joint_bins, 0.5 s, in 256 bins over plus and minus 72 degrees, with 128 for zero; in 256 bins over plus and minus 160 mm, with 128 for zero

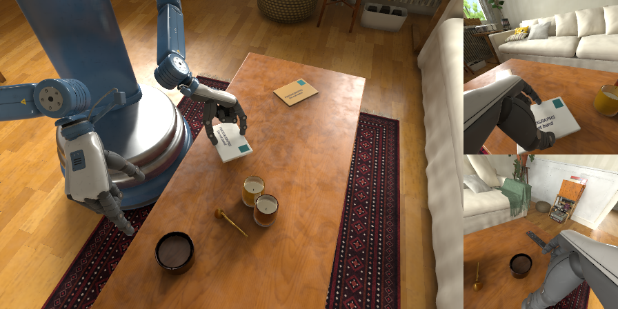R joints 25 26 -63 109 -4 -78 99, 625 -11 593, 16 34 -93, 91 -42 1, 86, tips 21 -7 177, 21 139 178, 8 62 106, -14 57 94, -30 56 85. L joints -26 13 -15 113 -40 -76 124, 433 334 471, 46 -1 -89, -3 -100 -1, 54, tips 22 -16 177, 22 -118 178, 9 -64 89, -14 -61 80, -31 -59 72. Torso joints 277. Camera 1042 52 1225, -55 27 -79, 44 90 0

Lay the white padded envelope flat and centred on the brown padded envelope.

128 128 128 128 128 128 128 161 128 128 128 128 128 128 128 128 128 128 128 128 128 128 128 131 116 145 128 126 108 140 73 128 128 128 128 128 128 128 128 128 128 128 128 128 128 128 128
